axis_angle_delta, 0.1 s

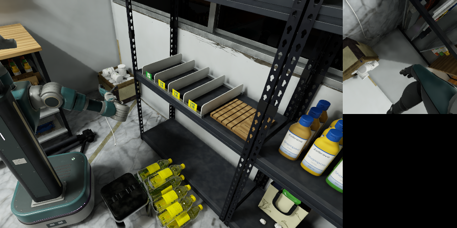R 598 -404 450, 90 -43 9, 44 87 -24, 96, tips 15 -12 123, 21 103 125, 4 106 125, -13 106 121, -28 104 102. Base. Camera -889 -469 1360, 74 -22 -64, -27 -96 1

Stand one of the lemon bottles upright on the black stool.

position: -0.1 0.0 -1.2; thumb: 0.0 0.1 0.1; index: 0.0 0.3 -0.1; middle: 0.0 0.0 0.0; ring: 0.0 0.0 0.0; little: 0.0 0.0 0.0
base: 0.0 0.0 0.0
